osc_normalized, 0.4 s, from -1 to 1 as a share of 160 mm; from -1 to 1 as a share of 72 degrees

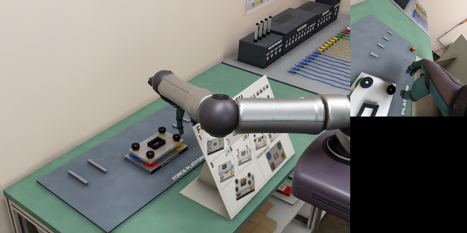R 594 -19 103, -5 4 -100, -22 -97 -3, 50, tips 15 14 125, 24 79 125, 7 80 125, -10 40 66, -21 39 59. Base. Camera -165 1018 951, 53 -66 -53, -78 -62 1

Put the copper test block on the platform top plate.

[-0.130, -0.625, -0.004, 0.021, 0.021, -0.177, -0.05, 0.000, 0.000, 0.000, 0.000, 0.000, 0.000, 0.000, 0.000, 0.000, 0.000, 0.000, 0.000, 0.000, 0.000, 0.000, 0.000, 0.000, 0.000]
